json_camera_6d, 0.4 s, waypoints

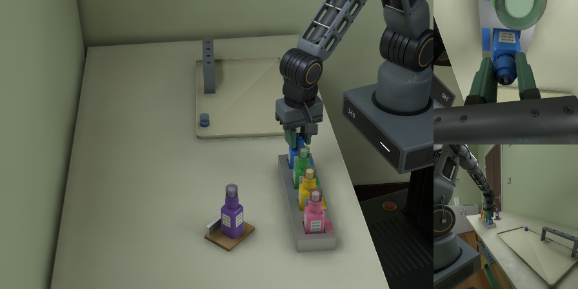R 189 -15 1677, 3 81 59, -94 23 -26, 27. Base. Camera 1082, -3 -81 -58
{"arm": {"position": [0.189, -0.015, 1.677], "rotation": [0.347, 0.545, -0.764, -0.937, 0.229, -0.263], "gripper": 0.027}, "base": [0.000, 0.000, 0.000]}

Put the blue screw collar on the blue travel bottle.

{"arm": {"position": [0.188, -0.013, 1.678], "rotation": [-0.124, 0.587, -0.800, -0.992, -0.050, 0.117], "gripper": 0.000}, "base": [0.000, 0.000, 0.000]}
